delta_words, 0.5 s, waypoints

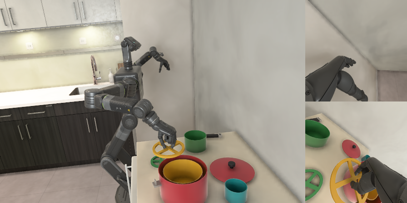R 27 558 944, -1 100 -7, 99 0 -13, 9, tips 15 29 124, 15 62 125, 6 45 63, -10 43 56, -22 42 51. L 75 449 2173, 1 100 0, -78 0 -62, 96, tips 15 12 123, 21 -106 124, 4 -106 125, -13 -107 122, -28 -104 102. Base. Camera 721, -3 33 94, 100 9 0

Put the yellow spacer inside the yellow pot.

R right 48 down 8 near 125 cw 20 close 9t502521493i503482493m500500500r500499500l500500500 L up 1 near 1 B500500500
